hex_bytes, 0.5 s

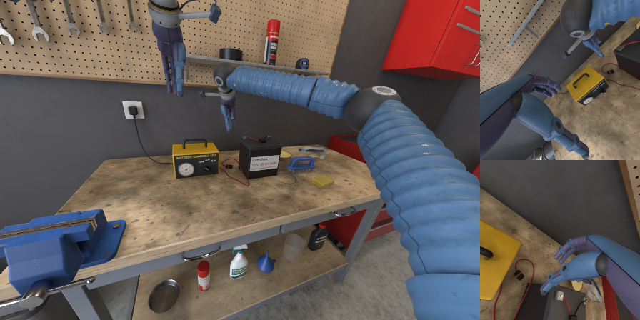R -43 173 771, 16 99 -5, -2 5 100, 58, tips 15 5 144, 24 78 142, 6 78 142, -9 31 70. L -170 16 490, 0 100 0, 35 0 -94, 116, tips 15 27 139, 23 -111 142, 6 -111 142, -10 -112 137. Camera 390, 2 40 91, 100 -6 0

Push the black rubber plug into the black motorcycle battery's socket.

8AD852C088097EA83980E8008008008008008008008008008008008007FF80A7F9800800801000800800800800800800800800800800800800
